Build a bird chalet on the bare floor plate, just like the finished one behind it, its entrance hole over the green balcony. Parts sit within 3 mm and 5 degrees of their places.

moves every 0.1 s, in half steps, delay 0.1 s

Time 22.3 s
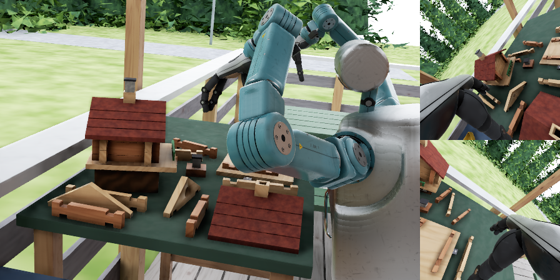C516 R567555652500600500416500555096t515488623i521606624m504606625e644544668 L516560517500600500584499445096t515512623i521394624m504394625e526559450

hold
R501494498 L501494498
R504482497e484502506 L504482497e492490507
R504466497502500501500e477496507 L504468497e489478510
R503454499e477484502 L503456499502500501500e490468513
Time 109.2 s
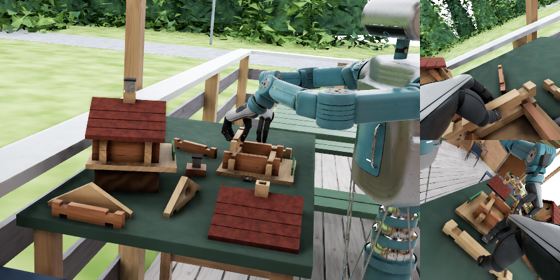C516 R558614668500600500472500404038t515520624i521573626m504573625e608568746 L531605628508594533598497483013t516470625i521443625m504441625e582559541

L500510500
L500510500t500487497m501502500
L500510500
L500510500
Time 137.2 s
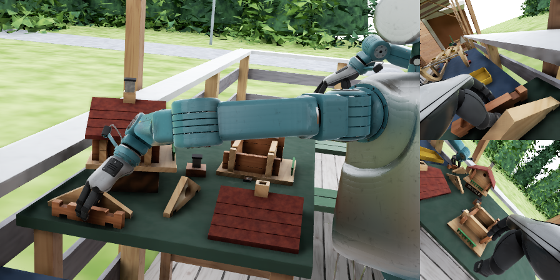C516 R601573621500600501401500516061t515509625i521585626m504584625e696541627 L439622507464593510526500597028t516475625i521432625m505432625e499557468

hold
Lt499494500i500505500m500505500
Lt499495500i500505500m500505500
Lt500499500i500505500m500502500
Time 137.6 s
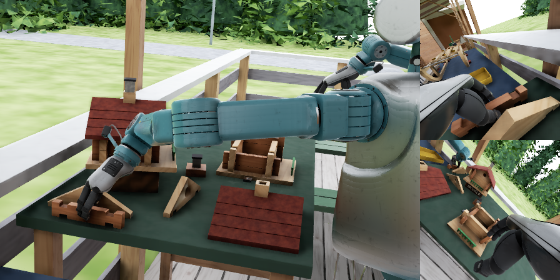C516 R601573621500600501401500516061t515509625i521585626m504584625e696541627 L439622507464593510526500597016t515468625i521437625m505438626e499557468

Lt500496498i500502499
Lt501491497i499503499m500502499
Lt501486495i499506497m500503498
Lt501487496m500504498
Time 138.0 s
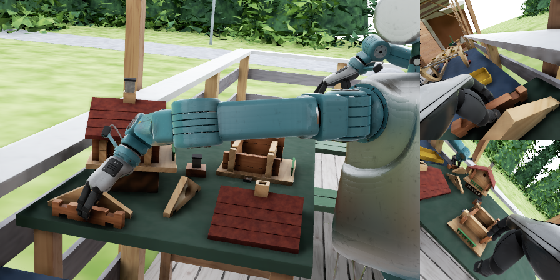C516 R601573621500600500401500516061t515509625i521585626m504584625e696541627 L439622507464593510526500597014t515467624i521438626m504438626e499557468

Li500508498
Li500508498m500505498
hold
hold
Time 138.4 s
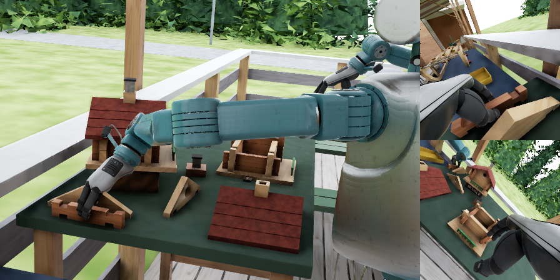C516 R601573621500600501401500516061t515509625i521585626m504584625e696541627 L439623507464593510526500597013t515467624i521438625m504438625e499557468

L500482500
L502462501
L505436504500504500500
L509414509500508500500
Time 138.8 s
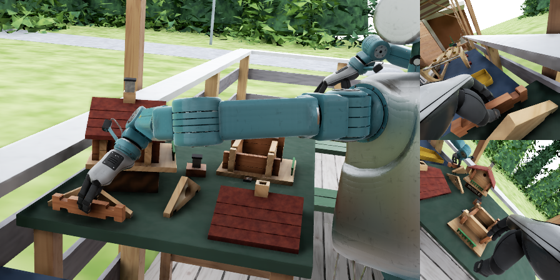C516 R601573621500600500401500516061t515509625i521585626m504584625e696541627 L440617508464593510526500596013t515467624i521438625m504438625e499556467

L520394518500516500500
L533384529500528500500
L545386541500540500500
L552396549498548499500
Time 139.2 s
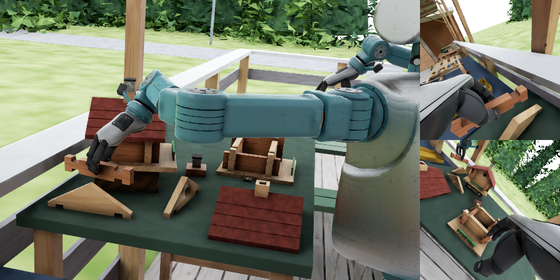C516 R601573621500600500401500516061t515509625i521585626m504584625e696541627 L445594513466593516542500591013t515467624i521438625m504438625e500552462

L558410554498552499500
L561424558500554500500
Re499500502 L561438558500554500500e502482496
L560448560500554500500e499484497
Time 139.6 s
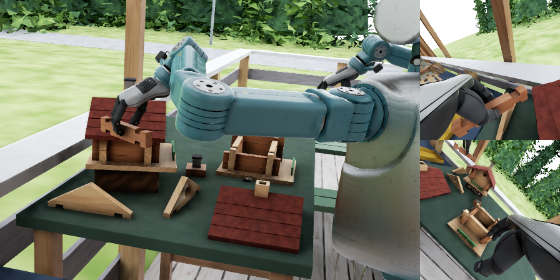C516 R601573621500600500401500516061t515509625i521585626m504584625e696541627 L458575525474593528574500567013t515467624i521438625m504438625e501548460

L560454560500554500500e500488504
L560462560500556500500e499490506
L560466560500556500500e501490507
L560470560501554498500e498488508
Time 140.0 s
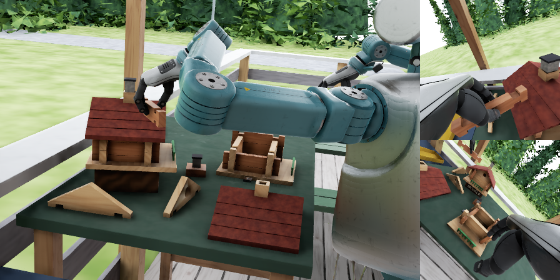C516 R601573621500600501401500516061t515509625i521585626m504584625e696541627 L472565539487593535595501532013t515467624i521438625m504438625e501545460

L560476560501554498500
L558480559500556500500
L558484559500556500500
L559488561503554499500
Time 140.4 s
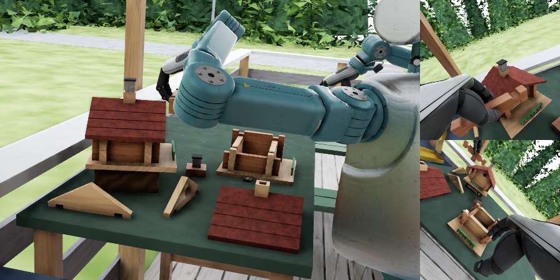C516 R601573621500600501401500516061t515509625i521585626m504584625e696541627 L486560552502593537600501490013t515467624i521438625m504438625e500543463

L559492563503554499500
L559494561500554500500t500489497
L559498561500554500500e495492533
L559502563501556498500e497490534
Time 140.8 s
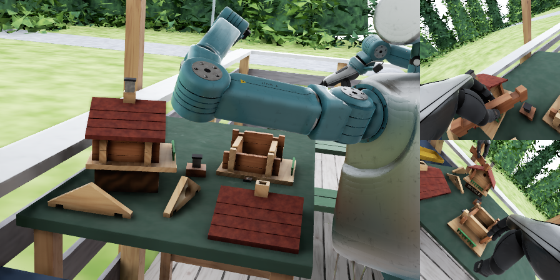C516 R601573621500600501401500516061t515509625i521585626m504584625e696541627 L500559565517593533587501451013t515467624i521438625m504438625e499542469

L559506561501556498500
L559510561502554501500
L560514564502554501500
L560520564501554498500
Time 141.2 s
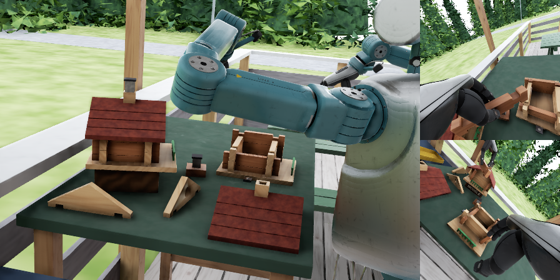C516 R601573621500600501401500516061t515509625i521585626m504584625e696541627 L513560578529593523560501420013t515467624i521439625m504438625e497540478

L560528564501554498500
L560534564500554500500
L561542562502554501500
L561552562503554499500e511524580
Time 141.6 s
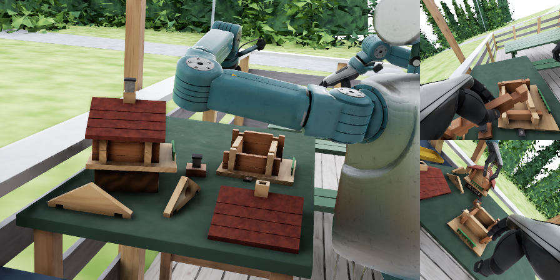C516 R601573621500600501401500516061t515509625i521585626m504584625e696541627 L527567592536593509522501403013t515467624i521439625m504438625e497543494

L559570561501552498500
L554584554500546500500
L541590539502534501500
L526584525502522501500
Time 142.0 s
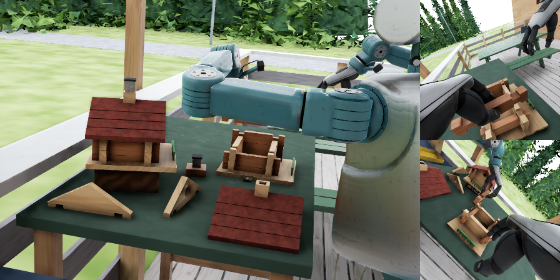C516 R601573621500600501401500516061t515509625i521585626m504584625e696541627 L539583604538592495486501401013t515467624i521439625m504438625e500550512

L512570512502512501500
L506556505e504522506
L501540503
L500522500500500500500
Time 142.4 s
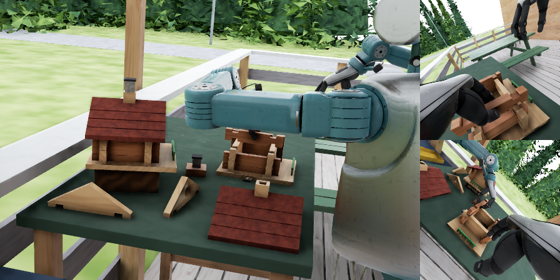C516 R601573621500600501401500516061t515509625i521585626m504584625e696541627 L542597606537593493478502402013t515467624i521439625m504438625e502558517

L500510500
hold
hold
hold
L499502497
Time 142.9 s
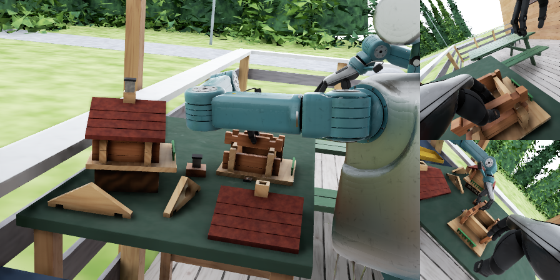C516 R601573621500600501401500516061t515509625i521585626m504584625e696541627 L542599607537593493478502402013t515467624i521439625m504438625e502560517

L498506499499496497500
L500510500499494497500
L500510500
L500510500
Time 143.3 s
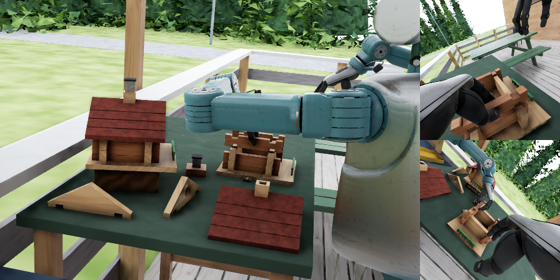C516 R601573621500600500401500516061t515509625i521585626m504584625e696541627 L542601606539592493480501402013t515467624i521439625m504438625e502560516

L498510499
L500510500
L500510500
L500512500
